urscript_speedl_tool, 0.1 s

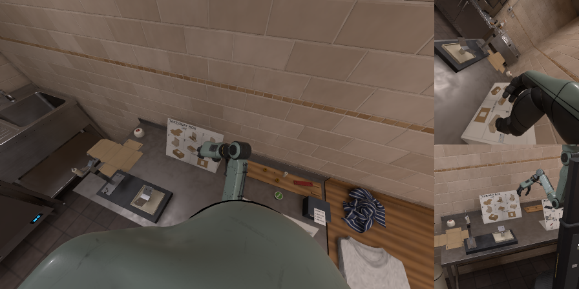R -43 672 416, -4 95 31, -93 -15 33, 51, tips 19 21 148, 31 91 150, 8 91 149, -13 48 80. Base. Head 24 53. Camera 964, 0 80 60, 100 0 0

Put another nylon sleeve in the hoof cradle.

speedl(in_tool([-0.090, -0.218, 0.043, 0.15, 0.00, 0.18]), a=5)
rq_move(141)
set_thumb([0.000, 0.000, 0.000])
set_index([0.000, 0.000, 0.000])
set_middle([0.000, 0.000, 0.000])
set_ring([0.000, 0.000, 0.000])
set_base([0.000, 0.000, 0.00])
set_head([0.00, 0.00])
